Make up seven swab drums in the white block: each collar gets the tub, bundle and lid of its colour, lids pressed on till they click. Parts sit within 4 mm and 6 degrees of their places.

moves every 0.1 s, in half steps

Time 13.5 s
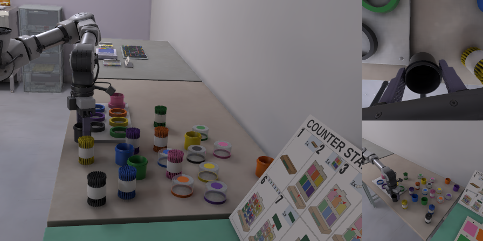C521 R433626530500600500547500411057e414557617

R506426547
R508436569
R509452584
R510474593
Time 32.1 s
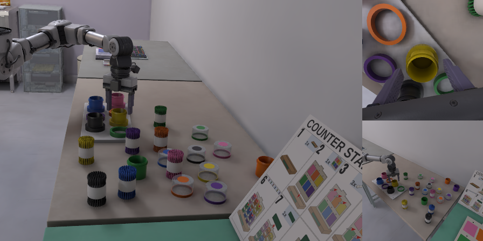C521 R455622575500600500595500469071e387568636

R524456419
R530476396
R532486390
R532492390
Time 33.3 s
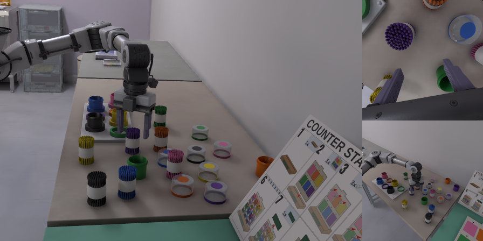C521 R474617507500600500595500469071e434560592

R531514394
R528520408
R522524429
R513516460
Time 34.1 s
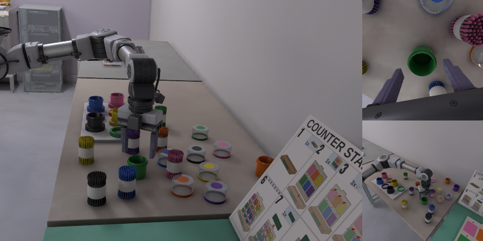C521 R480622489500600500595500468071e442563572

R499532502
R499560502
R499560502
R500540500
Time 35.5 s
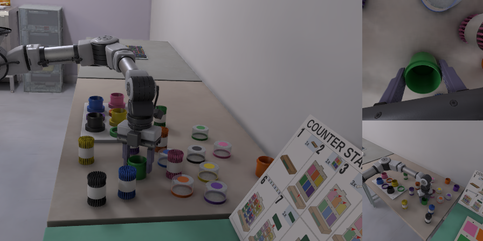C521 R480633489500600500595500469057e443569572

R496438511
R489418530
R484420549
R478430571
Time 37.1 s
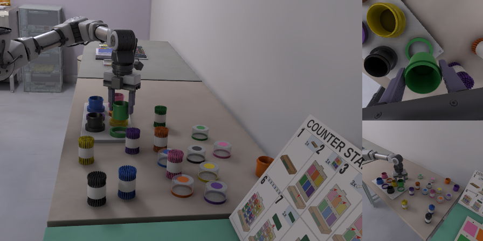C521 R459615551500600499595500468057e406562625

R496530511
R500520500
hold
hold
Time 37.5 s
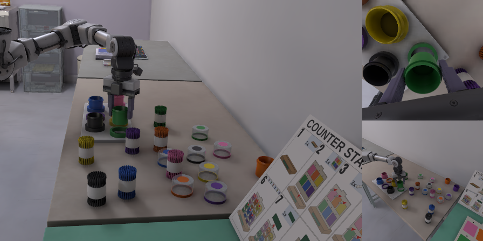C521 R459620553500600500595500468057e405565626

R500500500
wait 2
R500520500
R500542500
R500548500
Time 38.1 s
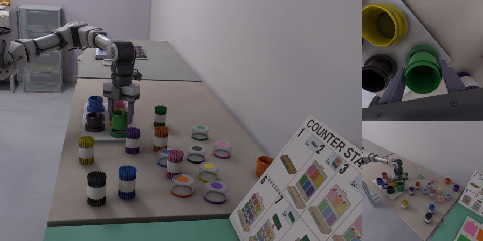C521 R459625553500600500595500468057e406567627

R500540500
R500528500
R500516500500500500514
R500506500
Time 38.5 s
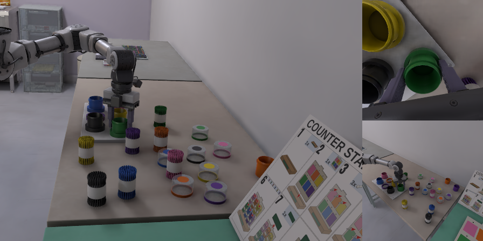C521 R459630553500600500595500468057e406570627

hold
hold
hold
hold
hold
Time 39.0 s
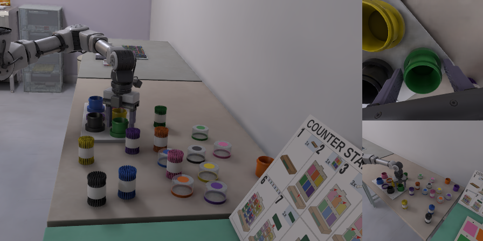C521 R459630553500600500595500468071e406570627

hold
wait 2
R500470500
R503440503500500500488
R518428520
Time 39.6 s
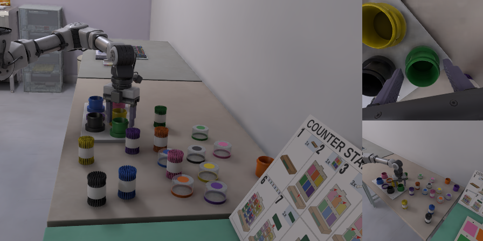C521 R459624553500600500595500468071e406567627

R539434538
R558452558
R565470567
R570482571
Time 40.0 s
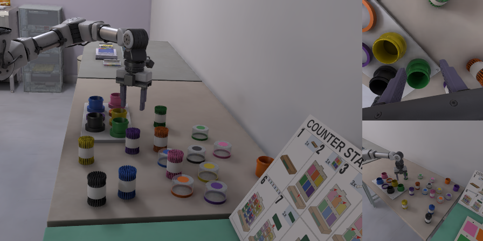C521 R469614563499600499595500469059e404563627

R574490572
R574498572501500498500
R570504569
R561514561
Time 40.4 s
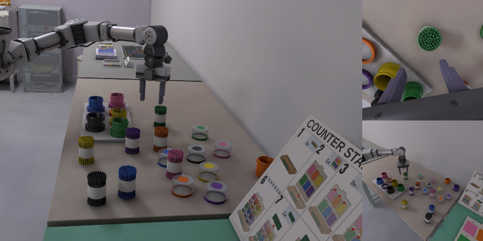C521 R484612578500600499595500469059e407564625

R547522547
R526518527
hold
hold
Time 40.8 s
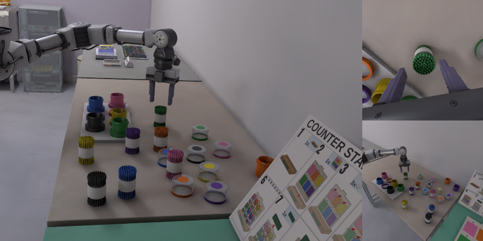C521 R491616585500600499595500468059e409566624

hold
hold
hold
R503526499
R505550498
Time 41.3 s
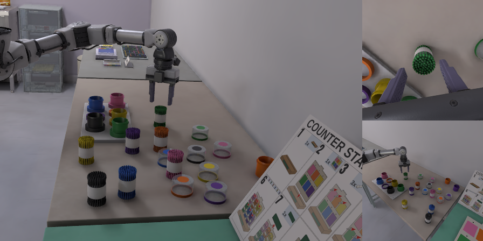C521 R491617585500600500595500469059e409567624

R503554497
R501536498
R500518500
hold
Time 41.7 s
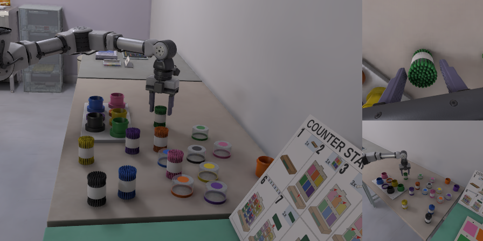C521 R491625584500600500595500468059e410571624

hold
R500500500502500501484
hold
R500500500500500500500
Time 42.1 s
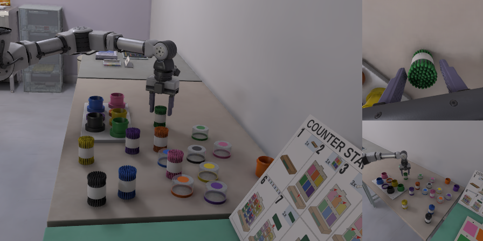C521 R491626584500600500595500468059e410571624

hold
hold
hold
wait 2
R499468497
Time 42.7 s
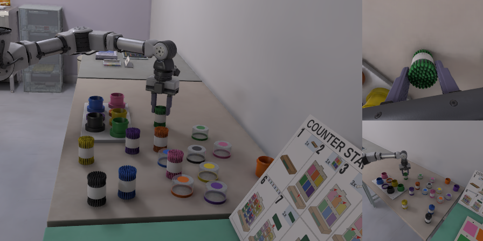C521 R491626584500600500595500468044e410571624

R494434493
R481410482
R467408469
R452416452
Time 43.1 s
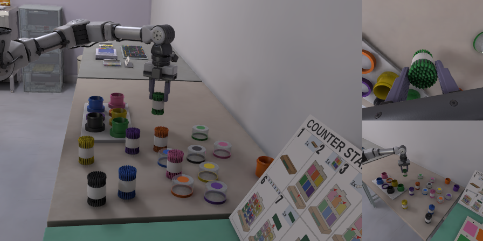C521 R488610581500600500595500469044e408563624

R441430442
R431448434
R426464428
R423480425
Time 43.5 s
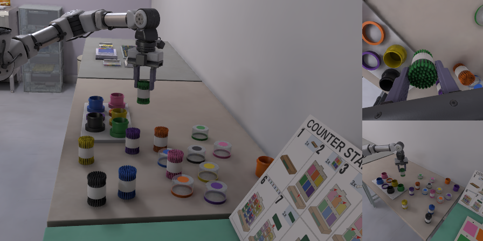C521 R474598567500600500595500468044e405555624

R423496427
R433512434
R447522446
R471528470
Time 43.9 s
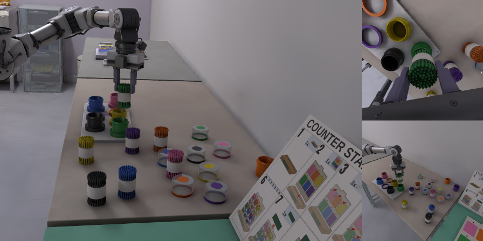C521 R460599554500600501595500469044e403553624

R489530490
R498520499
R500510500
hold
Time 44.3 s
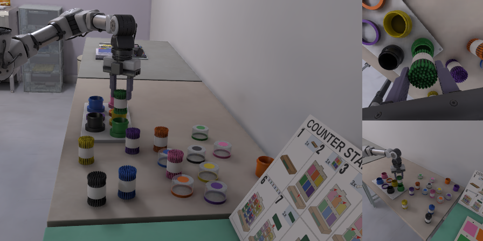C521 R458603553500600500595500469044e404555624

hold
hold
R500518500
R500536500
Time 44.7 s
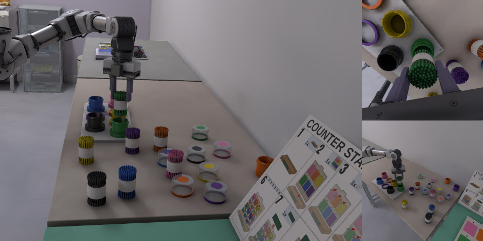C521 R458606553500600500595500469044e404556625

R500548500
R500552500
R500558500
R500558500
